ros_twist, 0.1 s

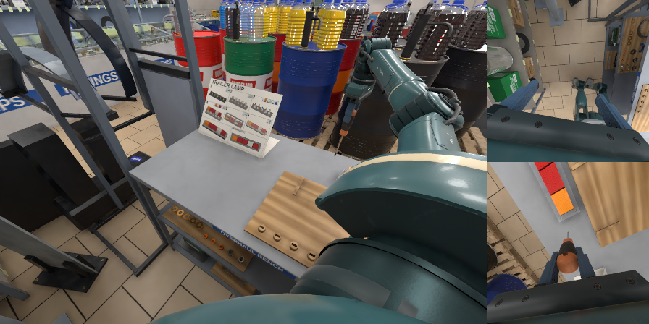R 329 -742 266, -1 -1 -100, -7 100 -1, 31. L 404 362 461, 0 -2 -100, 0 -100 2, 110. Base. Head -40 40. Camera 98 -53 583, 58 -49 -65, -64 -77 0

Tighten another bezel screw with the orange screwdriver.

right_twist: {linear: {x: 0.000, y: 0.000, z: 0.000}, angular: {x: 0.00, y: 0.00, z: 0.00}}
right_gripper: {position: 0.021}
left_twist: {linear: {x: 0.000, y: 0.000, z: 0.000}, angular: {x: 0.00, y: 0.00, z: 0.00}}
left_gripper: {position: 0.110}
cmd_vel: {linear: {x: -0.016, y: -0.005}, angular: {z: -0.01}}
head: {pan: 0.00, tilt: 0.00}
